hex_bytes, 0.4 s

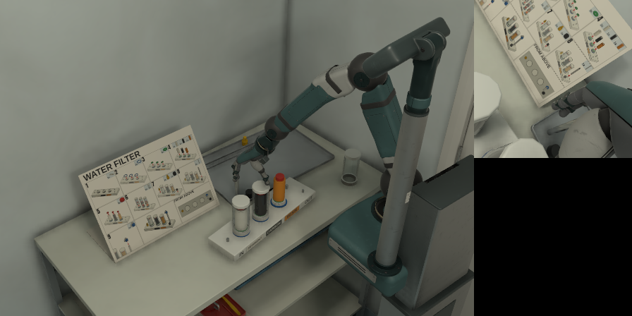R 35 1211 1465, 15 99 -8, -85 17 49, 96, tips 7 -5 123, 24 106 124, 6 107 125. Base. Camera 1378, -1 61 79, 100 1 0

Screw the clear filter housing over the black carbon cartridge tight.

81F7FB7FE80080080000084C7E27F3800800800800800800800800800
